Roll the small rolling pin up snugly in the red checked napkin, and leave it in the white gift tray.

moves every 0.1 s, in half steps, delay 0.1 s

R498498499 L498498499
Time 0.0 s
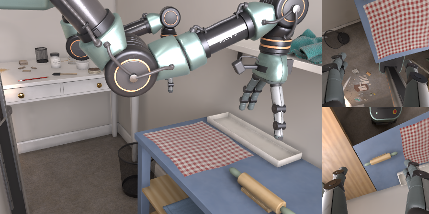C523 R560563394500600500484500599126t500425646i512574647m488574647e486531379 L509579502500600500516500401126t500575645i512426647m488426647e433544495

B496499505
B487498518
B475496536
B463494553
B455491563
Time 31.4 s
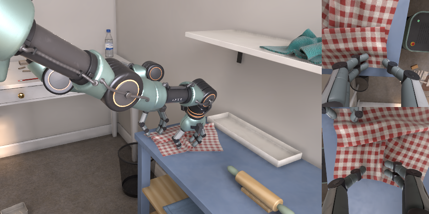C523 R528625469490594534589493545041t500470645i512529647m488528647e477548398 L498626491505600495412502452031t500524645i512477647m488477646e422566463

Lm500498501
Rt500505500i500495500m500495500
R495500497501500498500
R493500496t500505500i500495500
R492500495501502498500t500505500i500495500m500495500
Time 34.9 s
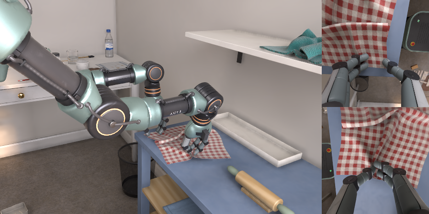C523 R532623454493593535589490544000t500495646i512504648m488507647e471560389 L498626491505600495412502452031t500525646i512477647m488476647e422566464

R522498462
R521498463 Lt500501500
R521498463
R518498464
R513498472
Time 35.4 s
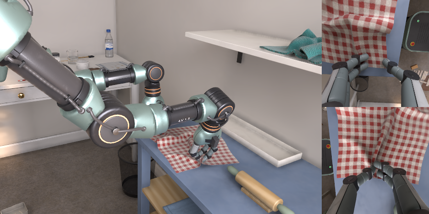C523 R538623444493593535589490544000t500495646i512504648m488507647e474562383 L498626491505600495412502452032t500525646i512477647m488476647e422566464

R506498487
hold
hold
hold
R503500499488500497500 Lt500500499
R507502500475500494500
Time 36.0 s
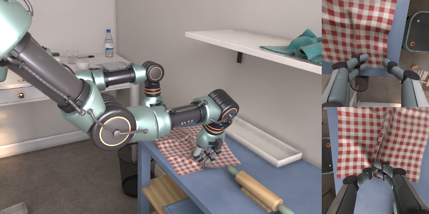C523 R539623442493593535589490544000t500495646i512504648m488507647e475562381 L498626491505600495412502452032t500525646i512477647m488476647e422566464

R509500501471498494500m500491496
R509502501471498494500m500492496
R507506500474498493500 Lt500500501
R504510500480500494500
R501506498488500497500
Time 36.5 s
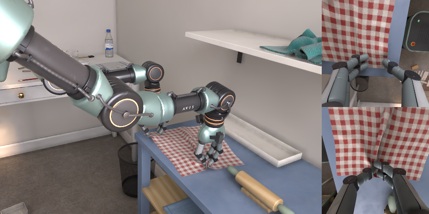C523 R542624441498599513588496547000t500495646i512504648m488507647e478554389 L498626491505600495412502452031t500525645i512477647m488477646e422566463

hold
Rm500492497
hold
Rt500513494i500489495m500490496 L497500501
R498498499t500515493i500488494m500488495 L497488501
R498494499t500516491i500486493m500487494 L498472499
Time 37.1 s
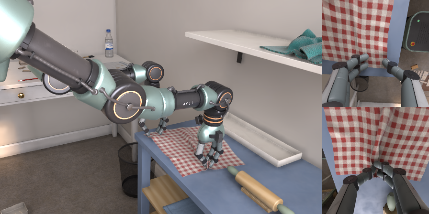C523 R542625441499600507588497547000t500495646i512504648m488507647e479552391 L498626491505600495412502452031t500524646i512477647m488476647e422566464

R498492499t500518491i500485493m500486494 L498460499m500500499
R497490498t500513494i500489495m500490496 L498460499m500501499
Rt500510495i500491496m500492497 L498476499
L498490499m500501500
hold
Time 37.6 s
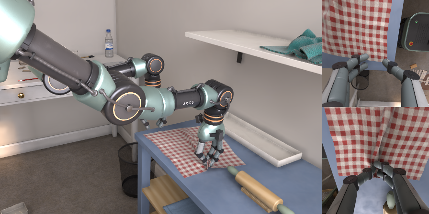C523 R542624441499600507588497547000t500495646i512504648m488507647e478553391 L498618491505600495412502452032t500525646i512477647m488476646e422566463

hold
hold
R499496494 B500501500
R501498491 B501503500
R500498488 B502506500
R500498486 B502508500
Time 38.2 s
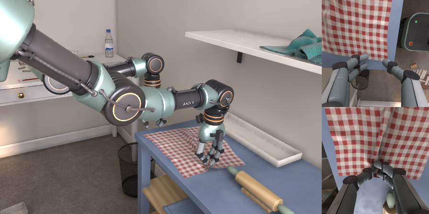C523 R543624441499600508588497547000t500495646i512504648m488507647e478553391 L498618492505600495412502452031t500525646i512477647m488476647e422566463

R501498479 B502510500
R503498476 B503511500
R504498472 B504513500
R504498472 B504514500
R505498470 B504515500
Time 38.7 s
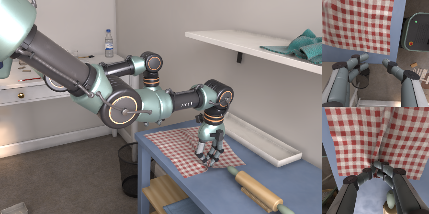C523 R542624441499600507588497547000t500495646i512504648m488507647e477556393 L497618498505600495412502452031t500525646i512477647m488476647e421566469

R506496468 B504515500
R506498468 B504516500
R505498470 B504516500
R505498470 B504515500
R504498472 B504514500
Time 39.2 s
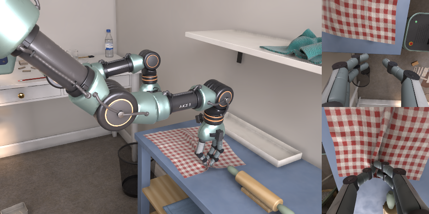C523 R542624441499600507588497547000t500495646i512504648m488507647e474559396 L495618506505600495412502452031t500525646i512477647m488476647e419566477

R504498472 B503513500
R503498476 B503511500
R503498480 B502510500
R502498482 B502508500
R501498487 B502506500
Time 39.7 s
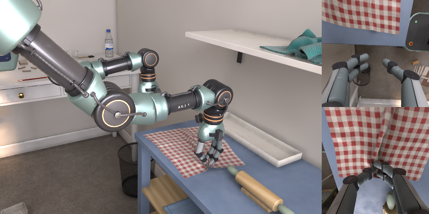C523 R542624442499600507588497547000t500495646i512504648m488507647e473561399 L493618512505600495412502452031t500525646i512477647m488476647e417566483

R499498490 B501504500
hold
hold
hold
hold
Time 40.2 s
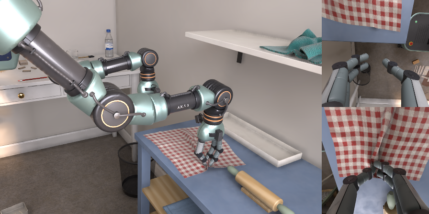C523 R542624441499600507588497547000t500495646i512504648m488507647e472562399 L493618514505600495412502452031t500525646i512477647m488476647e417566485

hold
hold
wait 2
R500504500t500506497i500495497m500496498
R503510499t500490500i500511500m500511500
R504508500t500475500i500529499m500524500
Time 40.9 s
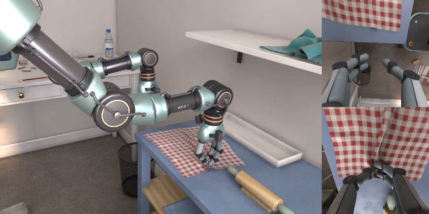C523 R542625441499600507588497547000t500495646i512504648m488507647e472561399 L493618513505600495412502452031t500525646i512477647m488476647e417566485

R505502503t500470500i500534499m500530500
R503502502t500472500m500530499
R502504501t500472498i500514499m500523498
R502502501t500478497m500508499
R502502501t500483498m500500501
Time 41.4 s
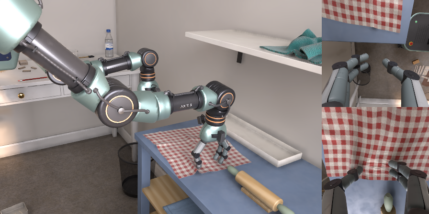C523 R544626442499600507588497547060t500463645i512538647m488541646e475559400 L493618513505600495412502452031t500525646i512477647m488476647e417566485

R503500502t500493499m500496501
R503500502t500508502i500496500m500497501
R503500502t500519501i500491499m500493500
R503500502t500525499i500486498m500489499
R503500502499500502500t500520498i500487498m500489498
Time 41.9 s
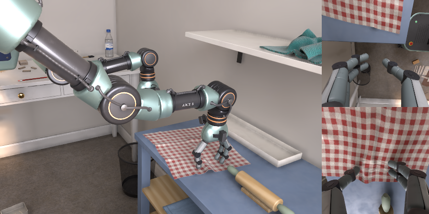C523 R546626443499600507588497547059t500459645i512534646m488537646e476558401 L493618513505600495412502452031t500525646i512477647m488476647e417566485

R503500502t500511499i500491499m500491499
R503500502i500494500m500494500
R502498501t500501501i500497501
R502498501t500499501m500498501
R503500502t500499501
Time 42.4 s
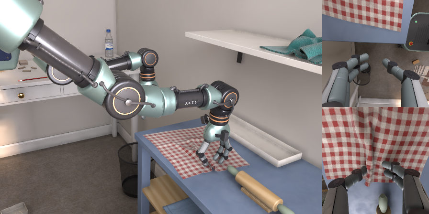C523 R547626444499600507588498547033t500474643i512523645m488527645e478555402 L493618513505600495412502452031t500525646i512477647m488476647e417566485

R503500502t500499501
R503500502i500500501
R505500503t500499501
R505500503m500501501
R503500502500500500500
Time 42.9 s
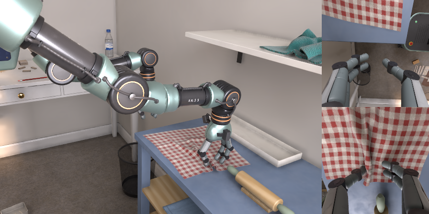C523 R549626445498600507588498547035t500471645i512522646m488525646e480552403 L493618513505600495412502452031t500525646i512477647m488476647e417566485

R503502502
hold
hold
hold
R497486498t500505499i500497499m500499500
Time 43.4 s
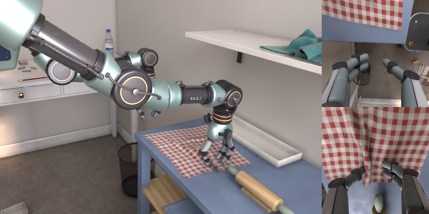C523 R550626445498600506588499547036t500471645i512522646m488525646e482550404 L493618513505600495412502452031t500525646i512477647m488476647e417566485

R497470498t500511498i500493498m500494499
R500460488498500499500t500517495i500488496m500489497
R503464476495502497500t500516495i500488497m500488497
R506476468490504496500t500500502i500502502m500498501
R507486467490506496500t500497503i500502502m500501502
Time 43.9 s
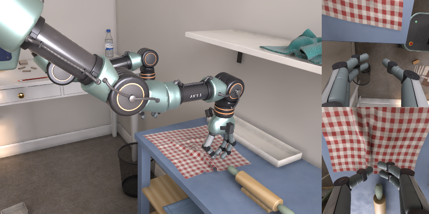C523 R550619442499600504589499546008t500488641i512511643m488515644e480553402 L493618513505600495412502452031t500525646i512477647m488476647e417566485

R505492477t500493504i500507503m500504503
Rm500502501
R497498498498500499500t500498501i500503501
hold
hold
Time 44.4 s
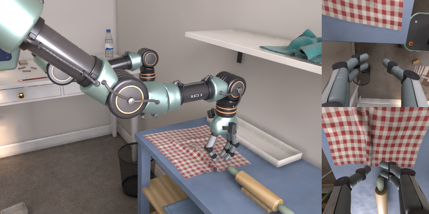C523 R551618438501600500590499544020t500481645i512518647m488518646e480554401 L493618513505600495412502452031t500525646i512477647m488476647e417566485

hold
B505504500
B516512500
B529522501
B536528501
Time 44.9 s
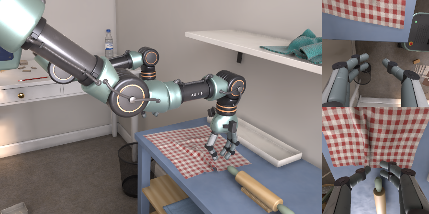C523 R553617441501600501590499544020t500481645i512518647m488518646e481554404 L494617517505600495412502452031t500525646i512477647m488476647e418566488

B538529501
B530523501
B518514501
hold
hold
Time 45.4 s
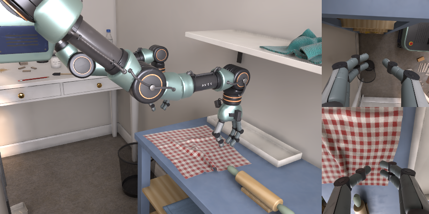C523 R562619462501600499590500544020t500481645i512518647m488518646e489554423 L503619537504600494412501452031t500525646i512477647m488476647e426566507

hold
hold
hold
hold
hold
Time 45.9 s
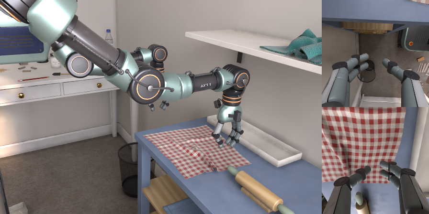C523 R561618460501600500590499544020t500481645i512518647m488518646e489554423 L502618535505600495412502452031t500525646i512477647m488476647e426566506

hold
hold
hold
R490506482
R483514463
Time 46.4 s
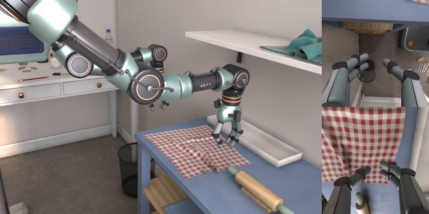C523 R561618460501600500590499544020t500481645i512518647m488518646e489554423 L502618535505600495412502452031t500525646i512477647m488476647e426566506

R477522450
R479524451
R483528466
R492526486
R497516498
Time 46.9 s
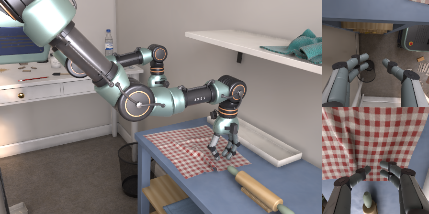C523 R556625449501600500590499544020t500481645i512518647m488518646e484562415 L502618535505600495412502452031t500525646i512477647m488476647e426566506

hold
hold
hold
R501504503
R503506507
R504506509500498500500
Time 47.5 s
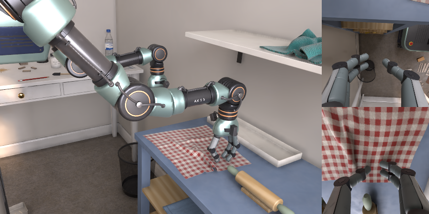C523 R556626449501600500590499544019t500481645i512517646m488518646e484562415 L502618535505600495412502452031t500525646i512477647m488476647e426566507

R505506510500496500500
R505506510t500499501
R505506510500498500500i500502501
R504506509500496500500
R504506509
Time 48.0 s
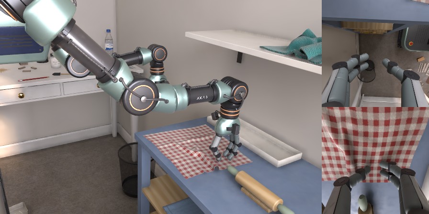C523 R558626452501600500589500546020t500480645i512517646m488518646e487559417 L502618535505600495412502452031t500525646i512477647m488476647e426566507

R505506510
R505506510501498498500
R504506509501496498500t500501500
R504506509i500502500
R505506510500496500500
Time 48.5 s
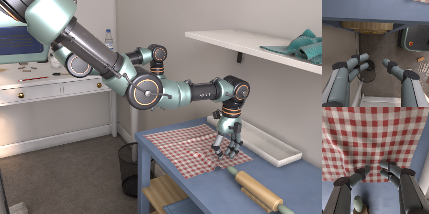C523 R560626454501600500587500549021t500480646i512518647m488518646e489556419 L502618535505600495412502452031t500525646i512477647m488476647e426566507

R505506510
R504506509
R504506509501498498500
R504506509503496499500i500502501
R504506509
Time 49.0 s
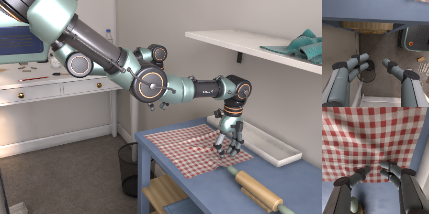C523 R562626456500600500586500551020t500480645i512518646m488518646e492552422 L502618535505600495412502452031t500525646i512477647m488476647e426566507

R504506509500496500500i500500501
R504506509t500501500
R501506506
Rt500501501
Ri500503501
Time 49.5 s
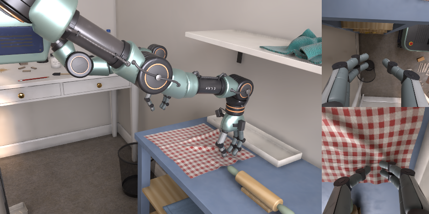C523 R564626458500600500585500553019t500481645i512516646m488518646e495547424 L502618535505600495412502452031t500525646i512477647m488476647e426566507

hold
Rt500501500
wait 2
R498506496i500503500
R500506493
R502506489501502498500t500499500
R503506488i500502501
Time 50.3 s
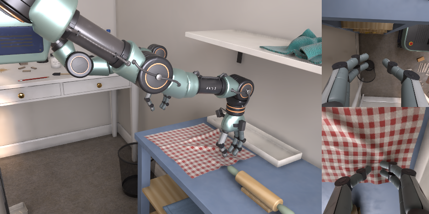C523 R564626458500600500585500553019t500483645i512519646m488518646e495547424 L502618535505600495412502452031t500525646i512477647m488476647e426566507

R501506487500502500500
R501504487t500498501i500501501
R499496490t500497501m500500501
R497488493i500501501
R497486498
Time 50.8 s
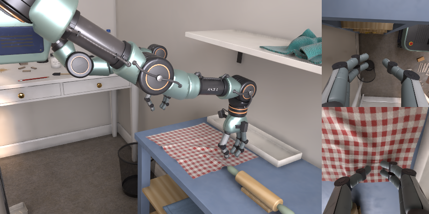C523 R565625456500600501585500552021t500481646i512520647m488518647e495547422 L502618535505600495412502452031t500525646i512477647m488476647e426566507

Rt500501500i500499500
R496494500t500501500i500498500
Ri500498499
R498494496t500497500i500502500m500504500
R499476487t500488500i500511500m500512500
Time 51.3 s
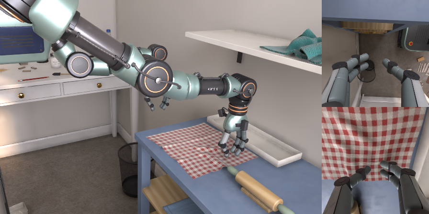C523 R565624456500600500585500552020t500481646i512519647m488518647e494549422 L502618535505600495412502452031t500525646i512477647m488476647e426566506

R501456472t500480500i500519500m500520500
R503448450501502498500m500516499
R505450428504502498500m500510499
R508468408506502499500
R510484398507502500500
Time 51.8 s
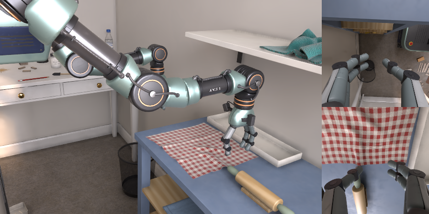C523 R567614444502600502586497551058t500461646i512537647m488537647e492555413 L502618535505600495412502452031t500525646i512477647m488476647e426566506

R510492393508502498500
R511494396509502496500
R509494395508504498500
R509492399508504498500
R507492413507502497500
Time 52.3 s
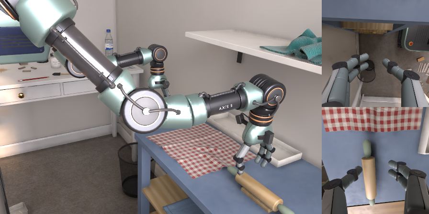C523 R570612416503599510587492548060t500461646i512538647m488538646e491559390 L502618535505600495412502452031t500525646i512477647m488476647e426566506

R505494432504502498500
R501496465
hold
hold
hold
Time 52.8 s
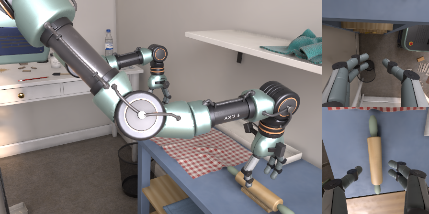C523 R571612404505599512588490547060t500461646i512538647m488538646e491557378 L502618535505600495412502452031t500525646i512477647m488476647e426566507

R497498501
hold
R499508502t500508500i500491500m500492500
R500528507497500498500t500512500i500488500m500488500
R501544510493498496500t500512500i500488500m500488500
R501550510490498494500t500513500i500487500m500488500
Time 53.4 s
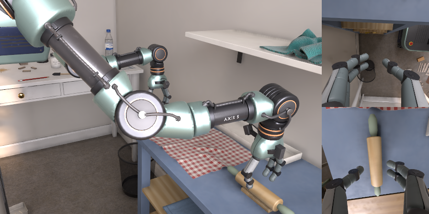C523 R571613404505599512588490547053t500464646i512534647m488535647e491558380 L502618535505600495412502452031t500525646i512477647m488476647e426566507

R500538507i500496499
R498516503498500496500t500506498i500495498m500496499
R497504501t500515494i500488496m500490497
Rt500524490i500482494m500484494
Rt500524490i500481494m500483494
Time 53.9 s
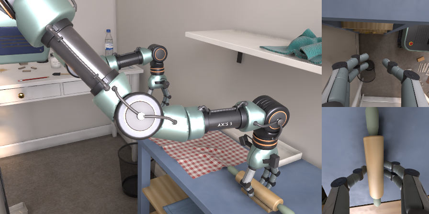C523 R572622406508599507587489549033t500474646i512524647m488524647e489560384 L502618535505600495412502452031t500525646i512477647m488476647e426566506

Ri500480494m500482494
hold
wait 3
R498480499
R497464501
R489454510
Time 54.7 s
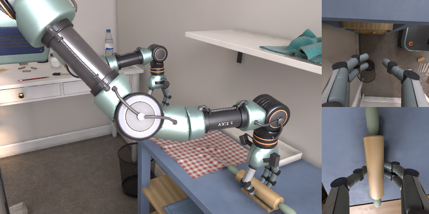C523 R572620406508599507587489549031t500476645i512524647m488524646e489559383 L502618535505600495412502452031t500525646i512477647m488476647e426566507

R480452521
R476464527
R475480529
R483492520
hold
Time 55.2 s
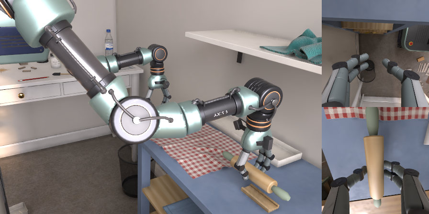C523 R568613411508599507587489549031t500476645i512524647m488524646e487561383 L502618535505600495412502452031t500525646i512477647m488476647e426566507

hold
hold
R485496521
R469496546
R455498571499500502500
